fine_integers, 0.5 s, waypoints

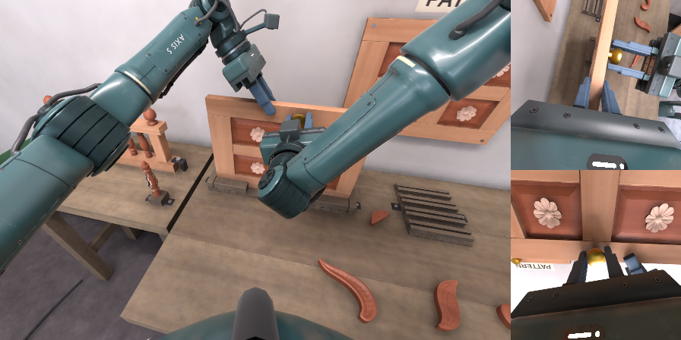R 533 -92 261, 97 -25 0, 24 93 -26, 31. L 574 -34 274, -14 -56 -82, -97 23 0, 20. Base. Head 0 42. Camera 113 0 499, 74 0 -67, 0 -100 0
53278,-9203,26098,-155,15812,-4045,3106,57399,-3389,27360,16178,-20505,5074,1975,0,0,0,1,7334

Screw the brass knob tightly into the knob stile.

53310,-9346,26200,7852,13709,4234,0,57429,-3317,27284,16183,-20491,5029,3,-8,-24,0,6,7306
